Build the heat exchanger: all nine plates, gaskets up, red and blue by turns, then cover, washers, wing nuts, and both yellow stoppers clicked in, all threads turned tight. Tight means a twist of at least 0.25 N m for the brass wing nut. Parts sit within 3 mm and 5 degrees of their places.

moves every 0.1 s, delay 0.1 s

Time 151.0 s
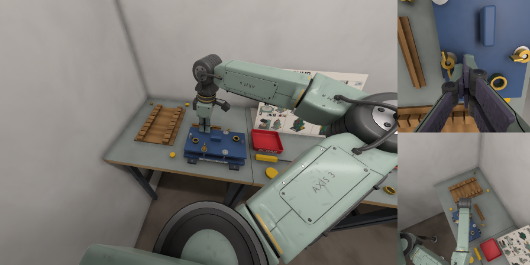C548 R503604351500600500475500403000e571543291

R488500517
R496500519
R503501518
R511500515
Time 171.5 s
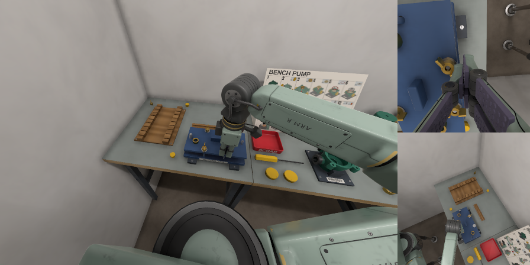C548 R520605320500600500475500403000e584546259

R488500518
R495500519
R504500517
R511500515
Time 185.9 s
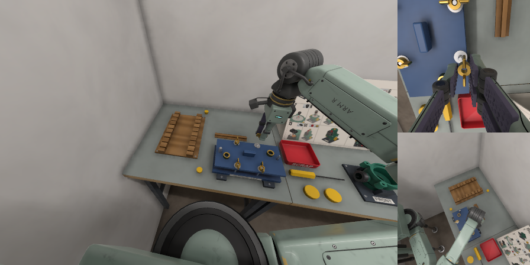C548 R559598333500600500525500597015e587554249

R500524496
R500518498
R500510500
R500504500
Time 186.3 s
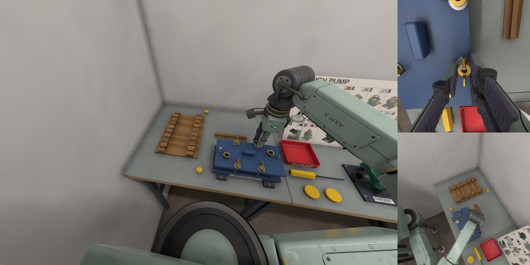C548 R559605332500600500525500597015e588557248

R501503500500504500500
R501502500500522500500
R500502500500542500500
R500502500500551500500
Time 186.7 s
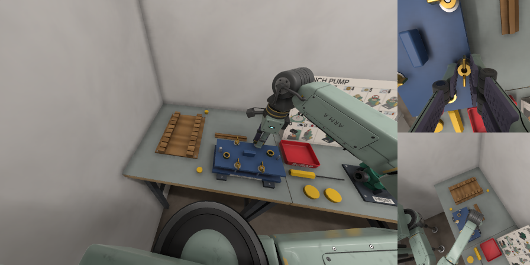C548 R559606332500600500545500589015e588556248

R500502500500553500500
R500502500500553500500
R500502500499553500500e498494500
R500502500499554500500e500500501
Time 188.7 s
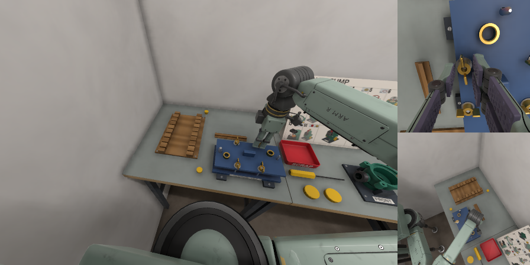C548 R558603332500600500475500403020e584546246

R498491490500500500480e500501491
R497497487e501504489
R498501488e500502489
R499502492e499499494
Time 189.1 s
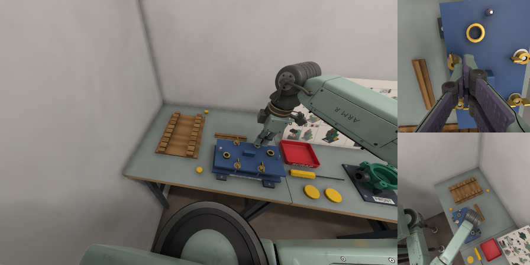C548 R558601328500600501475501403000e584546242

hold
hold
hold
R500505500
R498509501
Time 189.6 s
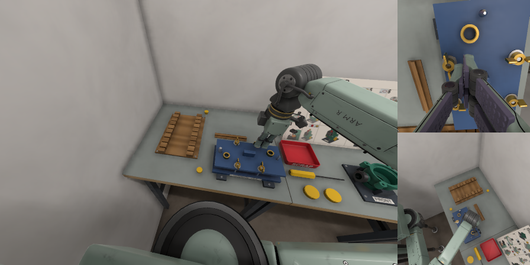C548 R557602327500600500475500403000e584546241

R490508505
R482503510e503507518
R482500514e506515525
R488500518
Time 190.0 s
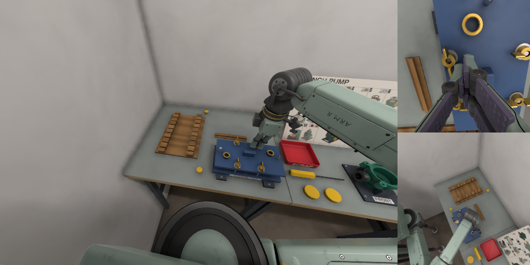C548 R553604329500600500474500403000e585547244

R496500519
R503500518
R512500514
R519500512
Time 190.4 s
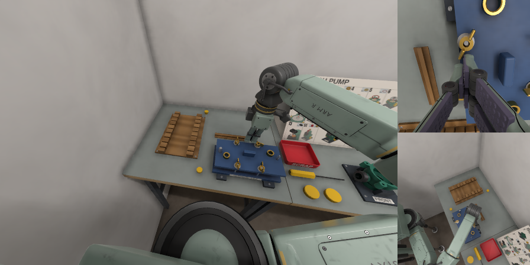C548 R552604337500600500475500403000e586550254

R523500505
R525500499
R525500493500500500500
R522500489
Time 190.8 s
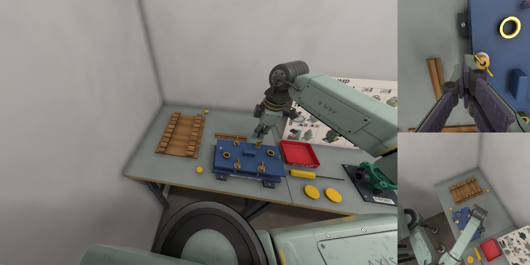C548 R561604339500600500474500403000e587551251

R517500484
R511500482
R502501481
R495501482
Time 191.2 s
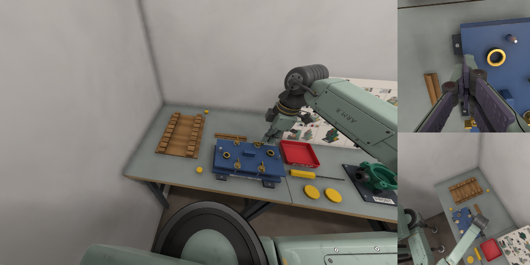C548 R568604332500600501474500403000e587552243

R487500485e500502490
R480500490
R476500497
R475500502
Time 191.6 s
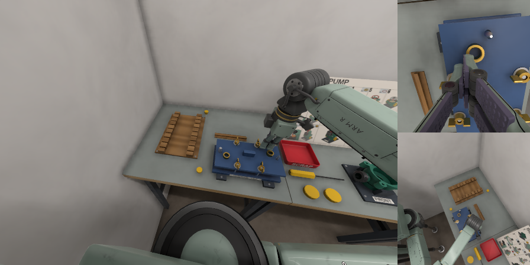C548 R562605327500600501474501403000e587553240

R476500508
R477500513
R484500517
R492501518
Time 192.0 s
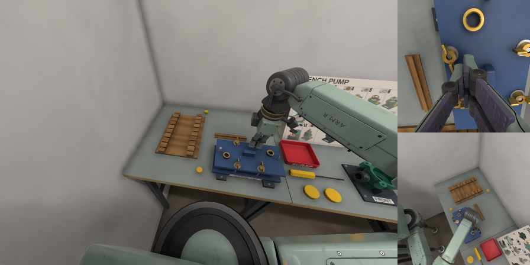C548 R552605331500600500475500403000e586550248

R500501518
R508500517
R515499513
R521500509
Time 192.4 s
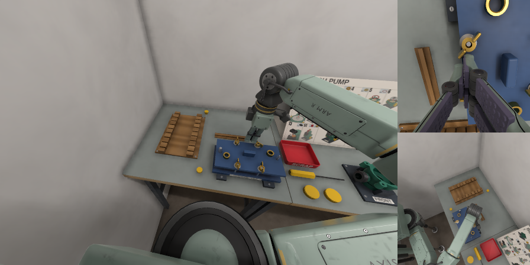C548 R552605337500600500474500403000e586549254

R524500503
R526500497
R525500490
R520500486
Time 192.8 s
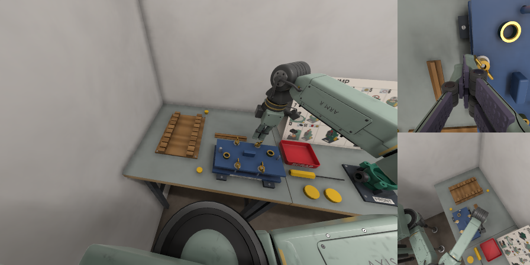C548 R563605338499600500474500403000e586551250

R513500483
R507501481e501505481
R499501482
R491500483
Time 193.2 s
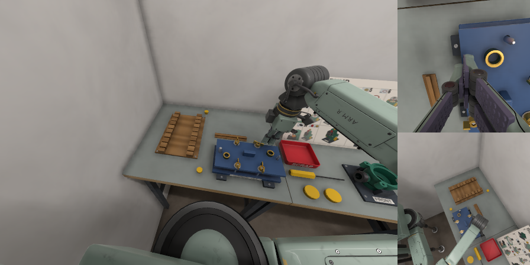C548 R567605331500600500474500403000e587553242

R484500488
R479500493
R475500499
R474500505
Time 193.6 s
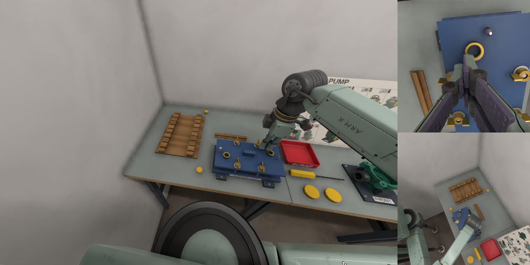C548 R560605327500600500474500403000e586551241

R477500511
R480500515
R487500518
R495500518
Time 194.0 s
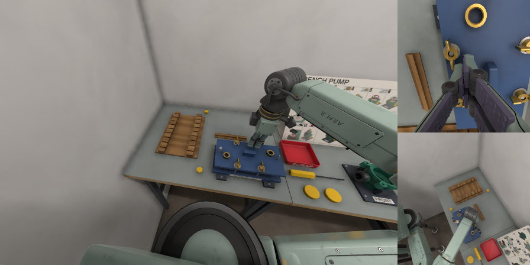C548 R551605331500600500475500403000e586549250

R504500517
R511500515
R519500512
R524500507
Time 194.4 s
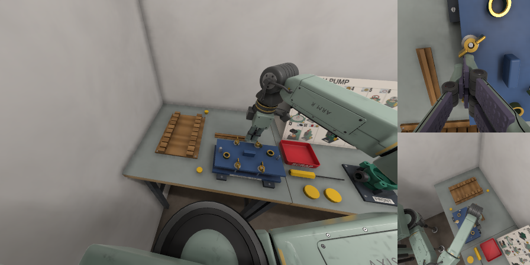C548 R552605338500600500474500403000e586549254

R526500500
R526501493e503507487
R522501488e503507483
R517500485e502505481
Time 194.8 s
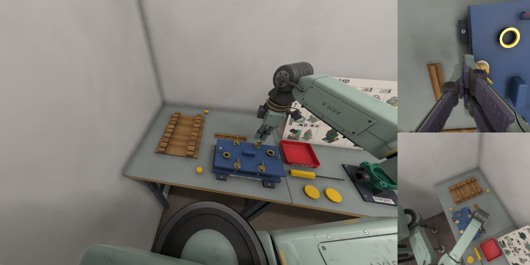C548 R564605337499600500474500403000e587552249

R510500482
R503500481
R495500482
R487500485
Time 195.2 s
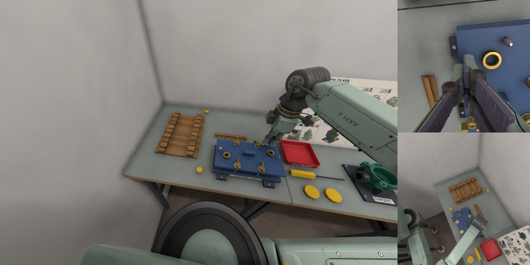C548 R567605331500600501474501403000e587552243

R481500490
R477500496
R474500502
R475500508
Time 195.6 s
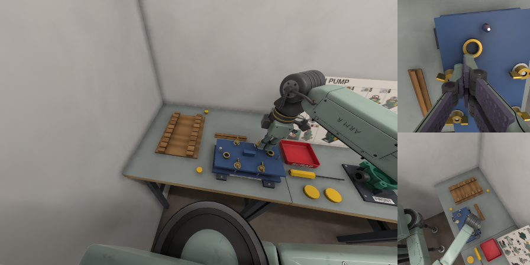C548 R559605327500600500474500403000e586550241

R478501513
R484501516
R492500518
R499499519
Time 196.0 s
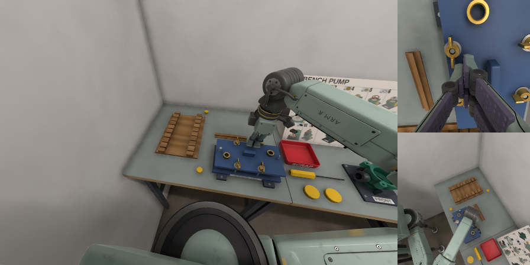C548 R551605331500600500474500403000e586549248

R507500517
R512500514
R510500508
R505500503
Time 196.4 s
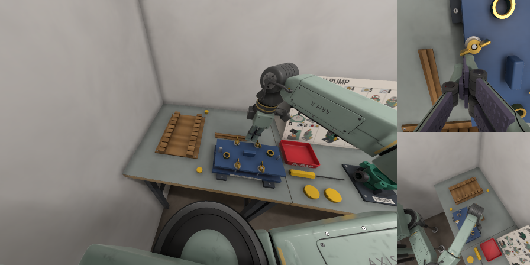C548 R553605338500600500474500403000e585549254

hold
hold
R501493500
R501486499500498500510
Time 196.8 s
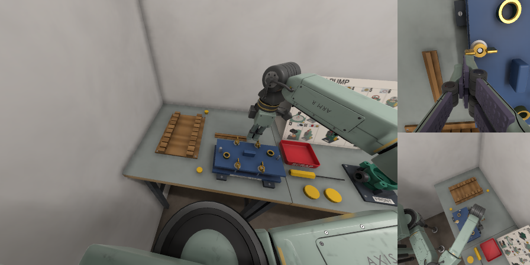C548 R554605339499600500474500403000e585549255

R501486498500491500506
R502491497500482500509e502506499
R503496496500469500500e505513499
R504498494500459500513e506517498
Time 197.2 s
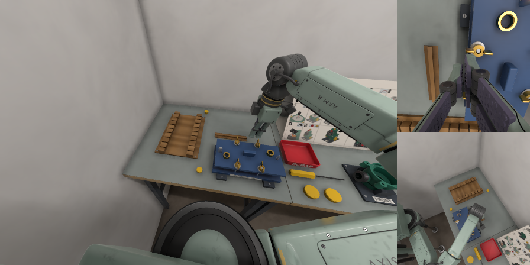C548 R555600338499600500494500400004e585549254

R504499492500452499500
R505500492500449499508
R505500493500448500500e501503493
R505500493499449500508e500498492
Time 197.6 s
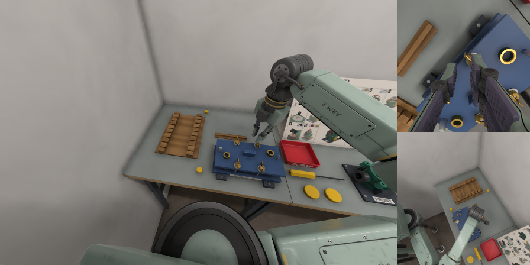C548 R557599335500600500568500427022e588556252

R504499494499455500500e498492493
R504501495500464500500e500499493
R502508497500476500500e502506495
R501516498500487500500
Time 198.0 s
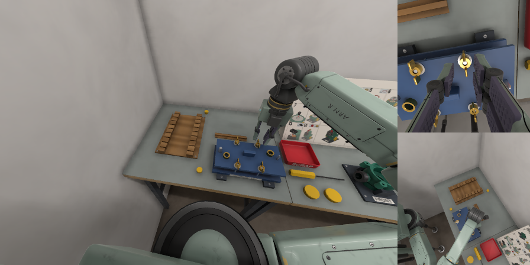C548 R558601333500600500596500473026e588556249

R500519499
R500515500500500500474
R500509500
R500503500500500500500
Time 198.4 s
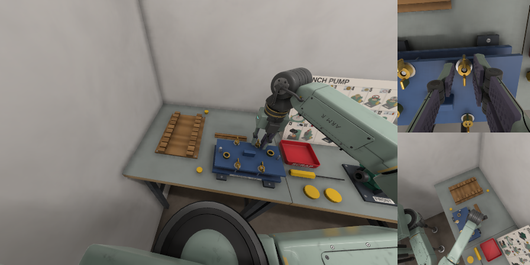C548 R558607332500600500597500477020e589559249

hold
hold
hold
hold
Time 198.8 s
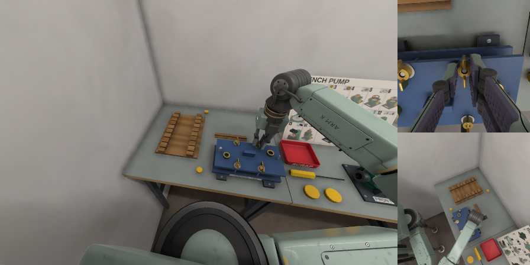C548 R558607332500600500597500477015e589559249

hold
R500500500500514500500
R500500500500527500500
R500500500500532500500
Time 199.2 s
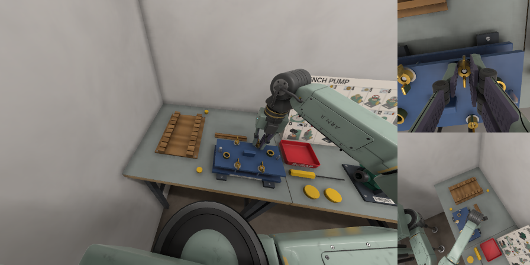C548 R558607332500600500593500464015e589558248

R500500500500533500500
R500500500500533500500
R501500500500533500500
R501500500500533500500
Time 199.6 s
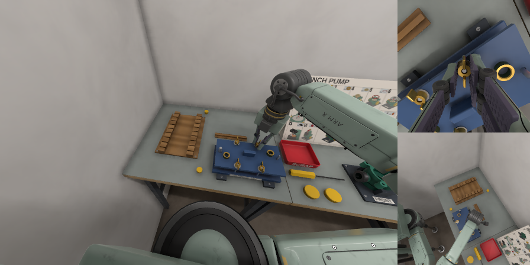C548 R559607333500600500561500421015e587552247

R501500500500533500500
R500500500500533500500
R500500500500533500500e500500500
R501500500500533500500e503508501
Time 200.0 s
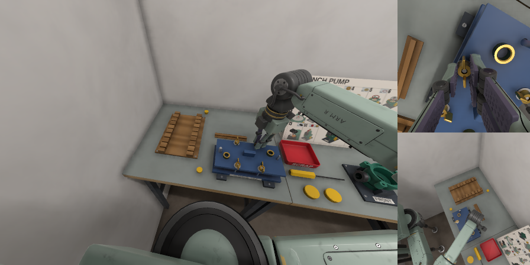C548 R559607333500600500522500402015e585548246

R501500500500530500500
R501499500500519500500
hold
hold
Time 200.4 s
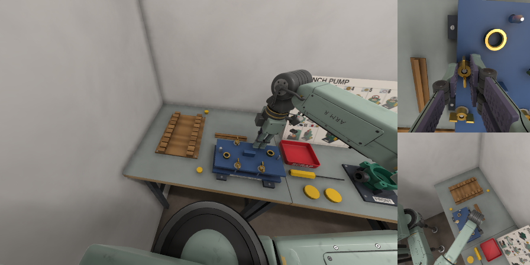C548 R559607333499600500487500401015e586549246

hold
R500499500500500499512
hold
R500500500500500500500
hold
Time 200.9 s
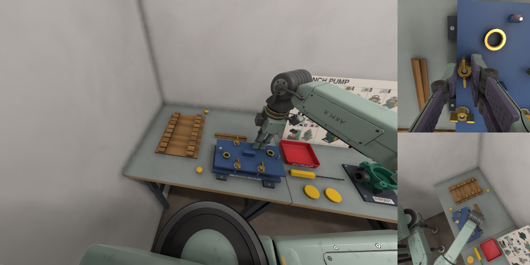C548 R559607333500600500487500401021e585548246

hold
hold
R500495500
R500487500
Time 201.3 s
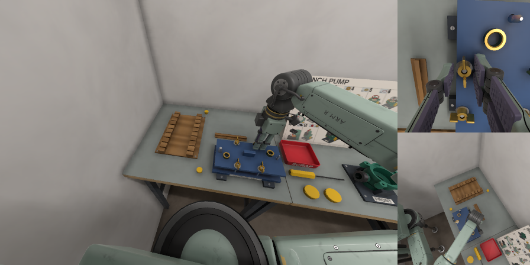C548 R559607333500600500487500401027e585548246

R500483499500497500500
R498484499500491500500e500500500
R496488497500481500500
R494494495500467500500
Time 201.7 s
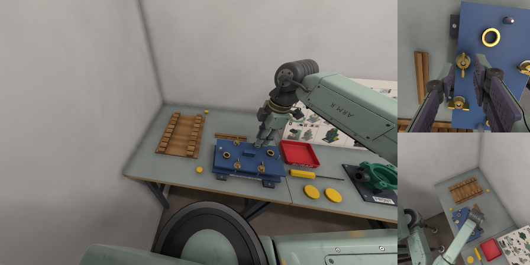C548 R558600332500600500502500400027e585548246

R493499492500456500500
R491500492500449500500
R490500492500447500500
R490500491499447500500e502506499
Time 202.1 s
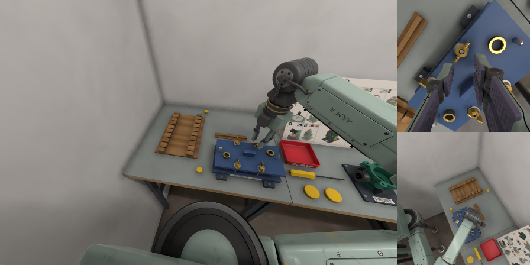C548 R554599329500600500567500426027e588555246

R490500491499446500500e501503498
R491499491500447500500e500501496
R491500492500446500500e501503496
R491500491500447500500e499497495
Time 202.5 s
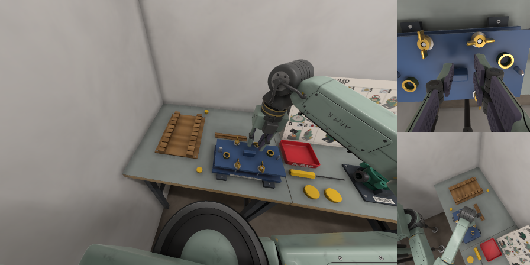C548 R550599325500600500600500496027e588556245

R490500491500446500500e499498495
R490500491500447500500e498496495
R490500492499447500500e500501499
R491499492499448500500e500499497
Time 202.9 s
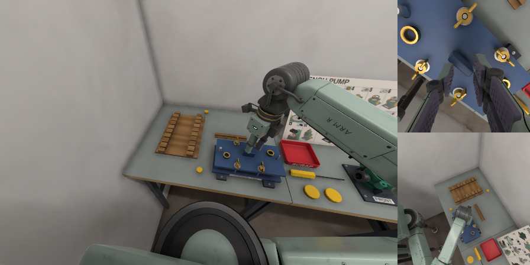C548 R546599321501600500572499569027e588555243

R491500491500446501500e501505497
R491500490500445501500e500502496
R490500491500446500500e500501497
R490500492500446500500e499499498
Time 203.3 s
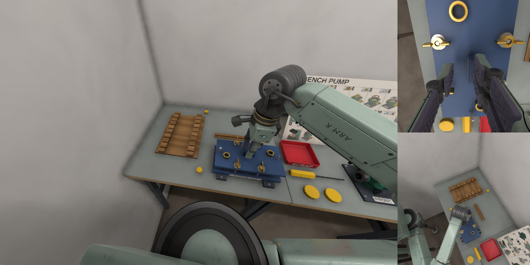C548 R542599317500600501500499600027e588556241

R490500491499446500500e499497497
R491500491499447500500e500500498
R491500491500447500500e500500497
R491501491500446500500e500500496
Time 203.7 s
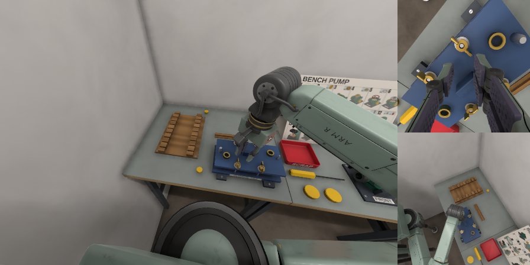C548 R537599313500600500427500569027e587555240

R491500492500451500500e500501499
R492500493499456500500e502506502
R494504495499467500500e500499499
R496513497500480501500e499498495
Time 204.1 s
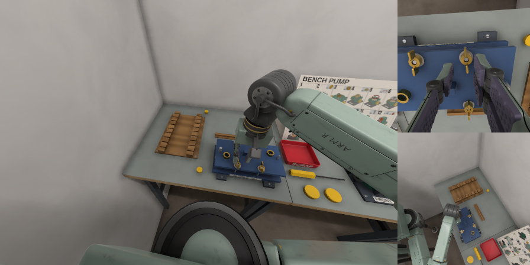C548 R534599310500600500401500516027e588556240

R499517499500491500500
R500518500500497500500
R500513500500500500473
R500506500
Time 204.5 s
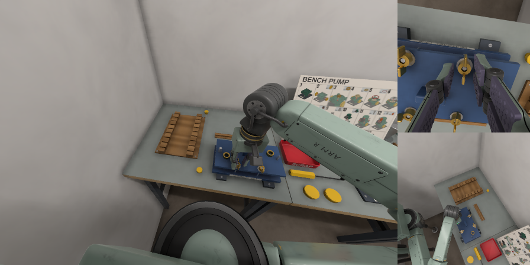C548 R534607310500600500400500503027e588557239

hold
hold
hold
hold
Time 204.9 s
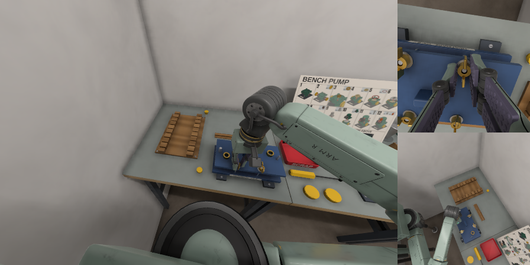C548 R534607310500600500400500504016e588558239

hold
hold
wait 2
R500500500500511500500
R500500500500523500500
